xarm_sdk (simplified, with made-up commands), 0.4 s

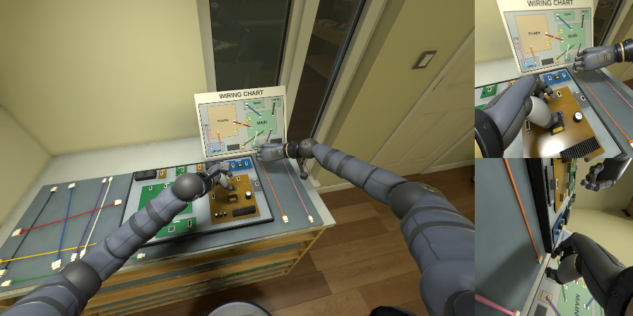R 688 -186 53, 74 14 -66, -18 98 2, 12, tips 15 27 124, 15 66 125, 6 44 74, -10 40 66, -21 39 60. L 519 -35 101, 4 -58 -81, -100 -6 0, 18, tips 15 -24 124, 15 -69 125, 6 -44 74, -10 -40 66, -21 -39 60. Base. Camera 131 -9 624, 70 -8 -71, -11 -99 0
right.set_servo_cartesian([687.8, -186.2, 53.5, 178.7, 49.0, -170.8])
right.set_gripper_position(107)
right.move_thumb(15.2, 27.5, 124.3)
right.move_index(15.1, 65.6, 125.0)
right.move_middle(6.0, 43.5, 74.0)
right.move_ring(-9.7, 40.4, 66.2)
right.move_little(-21.3, 38.9, 59.6)
left.set_servo_cartesian([518.7, -34.8, 100.8, 179.8, -35.6, -86.2])
left.set_gripper_position(156)
left.move_thumb(15.1, -23.9, 124.1)
left.move_index(15.0, -69.4, 125.0)
left.move_middle(6.3, -43.5, 74.0)
left.move_ring(-9.8, -39.9, 66.0)
left.move_little(-21.3, -39.0, 59.5)
base.move(0.0, 0.0, 0.0)

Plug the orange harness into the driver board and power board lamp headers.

right.set_servo_cartesian([689.6, -186.3, 49.6, 179.7, 50.2, -168.3])
right.set_gripper_position(106)
right.move_thumb(15.3, 27.2, 124.3)
right.move_index(15.6, 66.2, 125.1)
right.move_middle(5.8, 43.5, 74.0)
right.move_ring(-9.8, 40.8, 66.2)
right.move_little(-21.5, 38.8, 59.1)
left.set_servo_cartesian([518.1, -37.4, 99.2, 179.8, -36.2, -85.6])
left.set_gripper_position(154)
left.move_thumb(15.1, -24.4, 123.6)
left.move_index(14.7, -69.7, 125.0)
left.move_middle(6.2, -43.5, 74.1)
left.move_ring(-9.9, -40.0, 65.8)
left.move_little(-21.1, -39.0, 59.7)
